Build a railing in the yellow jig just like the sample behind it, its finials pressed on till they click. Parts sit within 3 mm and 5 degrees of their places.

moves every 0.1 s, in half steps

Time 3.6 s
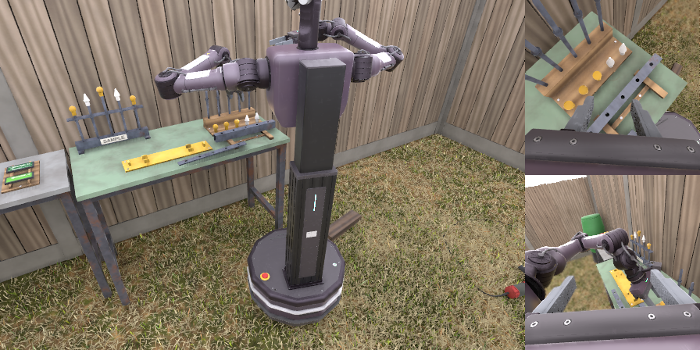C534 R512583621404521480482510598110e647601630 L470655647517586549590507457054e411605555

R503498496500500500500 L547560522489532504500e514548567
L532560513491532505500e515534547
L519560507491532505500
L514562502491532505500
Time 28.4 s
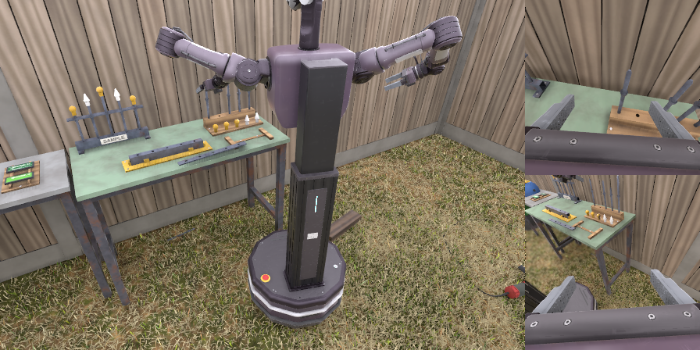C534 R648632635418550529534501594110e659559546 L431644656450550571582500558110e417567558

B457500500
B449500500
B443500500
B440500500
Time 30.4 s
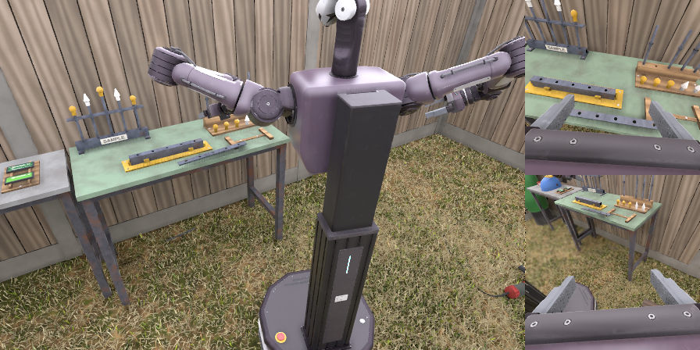C534 R664632557418549529534500594110e674559471 L446644579450550571582500558110e433567483

hold
hold
hold
R499502496 L498502498
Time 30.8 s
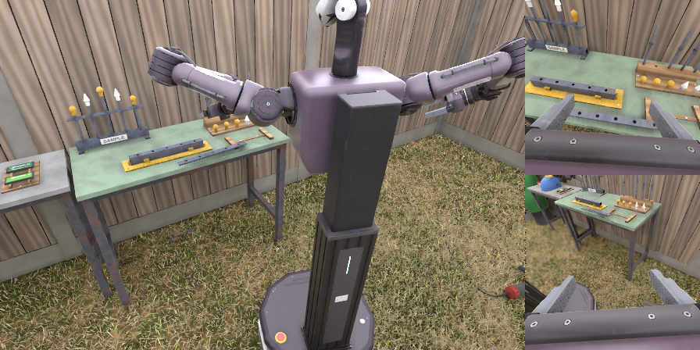C534 R664632557418550529534500594110e674559471 L446644579450550571582500558110e433567483

R499508496e500510500 L499508496e500510500
R498514498e500518500 L499516496e500518500
R500520498e500526500 L500522498e500524500
R500528498e500530500 L500528498e500530502
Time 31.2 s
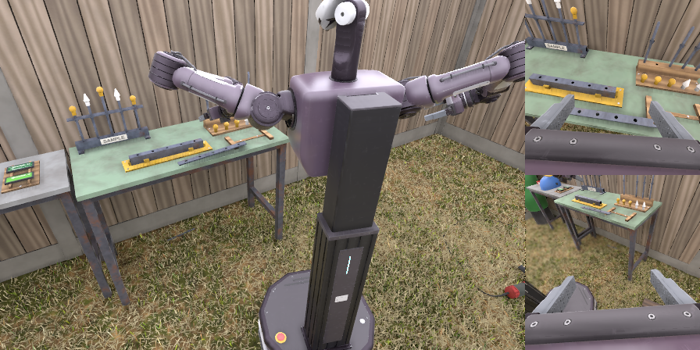C534 R664636557418550529534500594110e674562471 L446647578450550571582500558110e433571483

R498534498e500536500 L498534498e500536502
R498540498e502540502 L498540498e500538502
R498546498e503542505 L498546498e501540504
R498546498e501542504 L498548498e501540504
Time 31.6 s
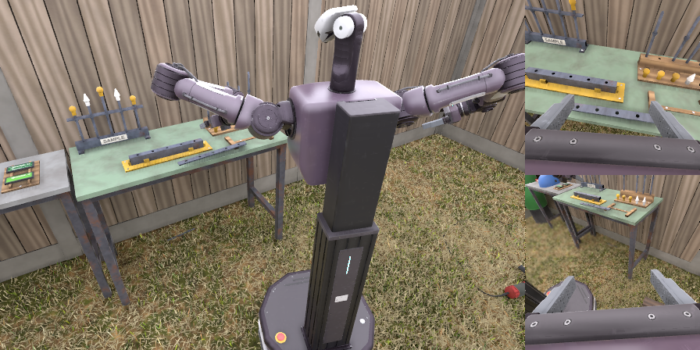C534 R664645557418549529534500594110e674571472 L446656578450550571582500558110e433579484

R498546498e502544502 L498546498e499542504
R500540498e502542502 L500540498e500540502
R501536496e500540500 L500538498e500540500
R499538496e500540500 L498538498e500540500
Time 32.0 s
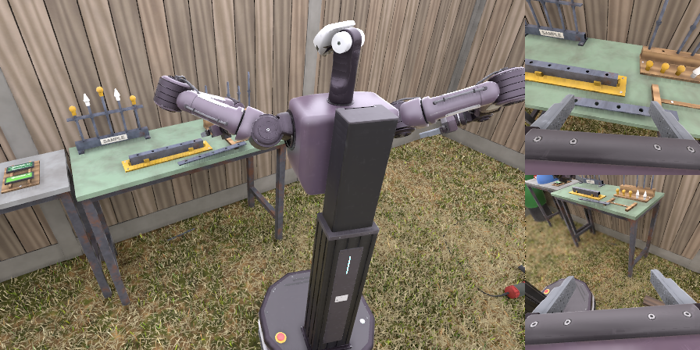C534 R664655557418549529534500594110e674580472 L446666578450550571582500558110e433589484

R498540498e500540502 L498538498e500540500
R498540498e502542502 L498540498e500540502
R498538498e502540500 L500538498e500538502
R498532498e500536500 L500532498e500536500
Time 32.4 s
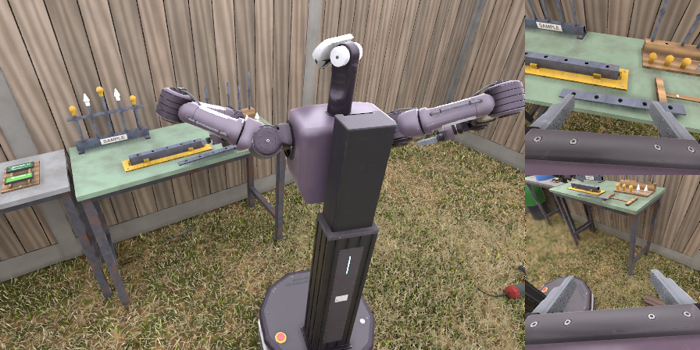C534 R664664557418549529534500594110e674589472 L446675579450550571582500558110e432598484

R498534498e500536502 L499536496e502536500
R500536498e500538502 L498538498e502538502
R500536498e500540500 L500538498e500540502
R500536498e500540500 L500536498e500540500
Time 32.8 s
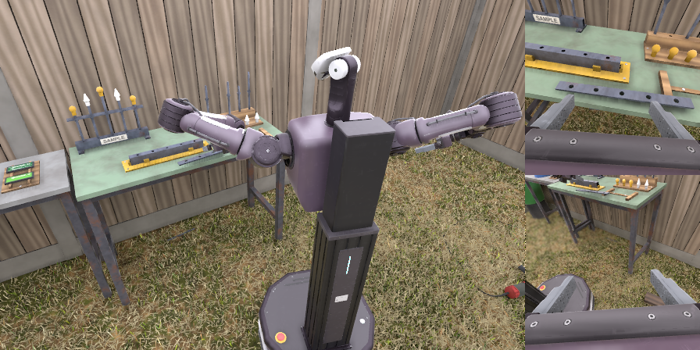C534 R664672557418549529534500594110e674598472 L446684578450550571582500558110e433606484

R498540498e502542502 L498540498e500540500
R498540498e502540502 L498540498e500540502
R498538498e500538502 L498538498e500538502
R498536498e500540500 L498536498e502538500
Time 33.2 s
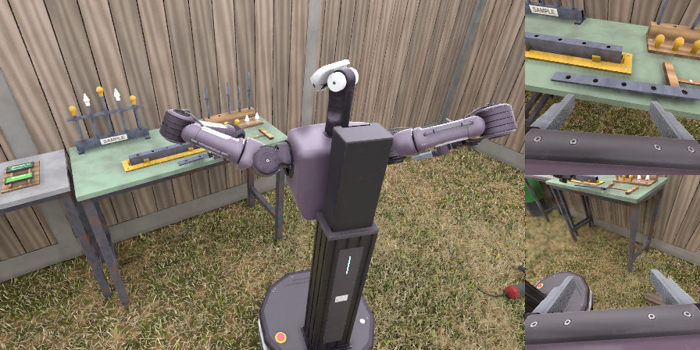C534 R664681557418549529534500594110e674606472 L446693578450550571582500558110e432615484

R498538498e500542500 L500540498e500540502
R500538498e500540500 L500540498e500540502
R500536498e500540500 L498536498e500538500
R498538498e500540502 L498538498e500538500
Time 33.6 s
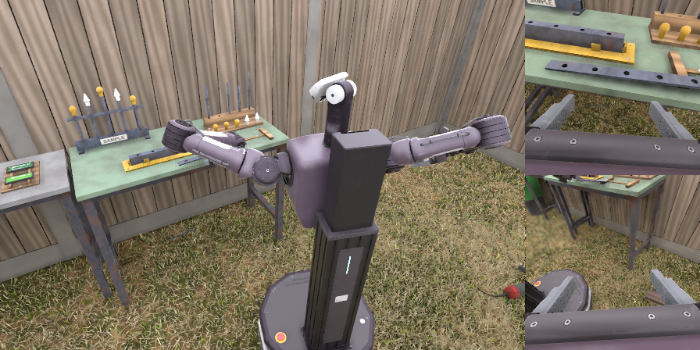C534 R664690557418549529534500594110e674616472 L446702578450550571582500558110e433624484

R498540498e502540502 L500540498e500540502
R500538498e502540502 L498538498e500538502
R500534498e500538500 L498534500e500536500
R498534498e500538500 L500534500e500538500
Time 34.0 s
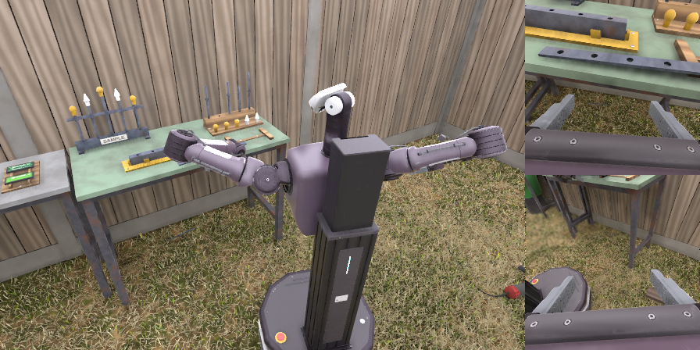C534 R664699557418549529534500594110e674624472 L446710578450550571582500558110e433633484

R498536498e500538500 L500536498e500538502
R498536500e500538502 L498538498e500538500
R500538500e500540502 L498540498e502538502
R500540498e500542500 L498542498e502540502
